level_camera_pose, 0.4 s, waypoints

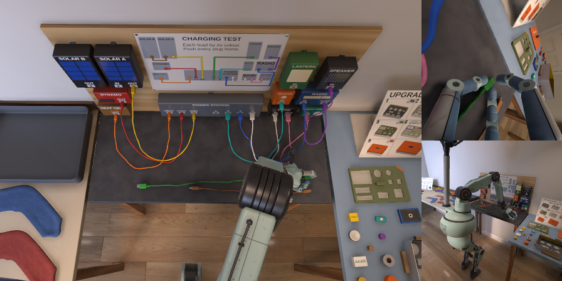R 378 1098 267, 80 59 10, 39 -40 -83, 19, tips 0 -17 146, 16 9 146, -15 9 146. Base. Camera 1877, 1 94 35, 100 -1 0
R594775317580559510539460417019t500500500i500500500m500500500 B500500500

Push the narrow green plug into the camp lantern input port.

R594775317580559510539460417000t500505498i491495496m508495496
